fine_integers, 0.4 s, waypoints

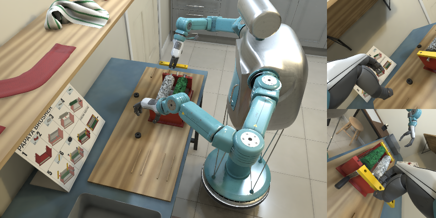R 451 -180 173, 23 -5 -97, 18 98 -1, 17, tips 15 29 124, 21 60 126, 4 61 125. L 530 283 242, 24 -10 -97, -88 40 -26, 59, tips 15 -10 124, 21 -83 125, 4 -84 125. Base. Camera 366 1063 1086, 8 -70 -71, -100 -10 -2
45141,-18006,17269,2611,28902,-400,1659,1497,2874,12431,2114,5980,12589,394,6085,12542,53039,28310,24185,-16122,25053,-3275,5907,1480,-957,12390,2111,-8336,12544,365,-8391,12517,0,0,0

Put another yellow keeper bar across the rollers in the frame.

42778,-14019,17374,2508,28959,-219,215,1706,5076,11719,2021,4530,12070,428,5352,12253,53040,28309,24192,-16119,25052,-3282,5903,1469,-977,12391,2115,-8292,12543,362,-8370,12513,11,17,1
